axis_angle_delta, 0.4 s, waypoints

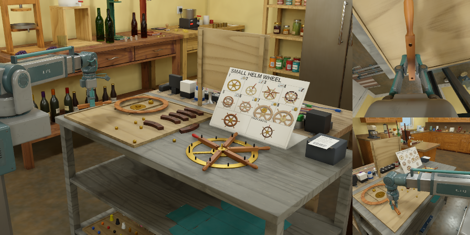R 559 210 79, 0 0 -100, -26 -97 -1, 17. Camera -557 -1486 703, 67 66 -33, 70 -72 0

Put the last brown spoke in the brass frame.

position: 0.8 -12.2 0.4; rotation: -0.01 0.01 -1.00 36.6; gripper: 0.8
